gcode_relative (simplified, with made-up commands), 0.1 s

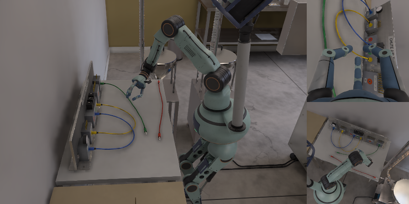R 454 -114 953, 51 74 -43, 81 -27 52, 31, tips 0 -23 147, 20 11 147, -21 12 147. Base. Camera 437 1266 1856, -7 -82 -57, -100 7 2

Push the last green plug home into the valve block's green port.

G91 G1 X-10.9 Y18.4 Z-0.3 A-0.7 B0.6 C3.8 S30.7
